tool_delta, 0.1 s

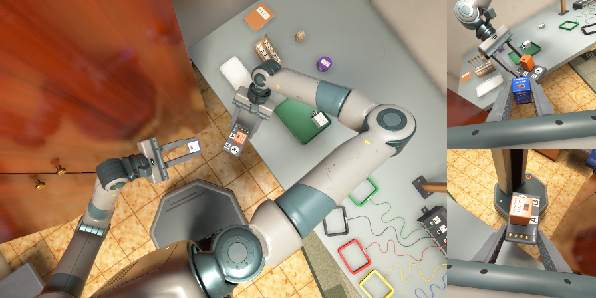R 61 983 149, -23 84 -49, -89 3 46, 65. L -99 873 80, 80 50 34, 26 22 -94, 34. Camera 1091, -1 100 8, 100 1 0

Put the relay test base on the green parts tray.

R517519497488502519490 L503494506501499487490
